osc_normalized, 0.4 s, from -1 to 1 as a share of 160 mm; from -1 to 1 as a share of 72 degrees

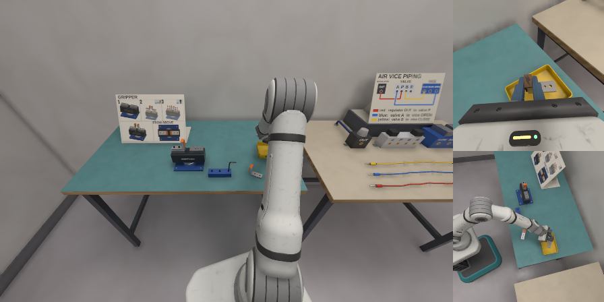R 658 -332 106, 53 -53 -66, -71 -70 -1, 15. Base. Head -17 41. Camera 5 125 669, 72 -21 -66, -29 -96 0

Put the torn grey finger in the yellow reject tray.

[-0.002, 0.000, -0.025, 0.000, 0.000, 0.000, 1.00, 0.000, 0.000, 0.000, 0.000, 0.000]
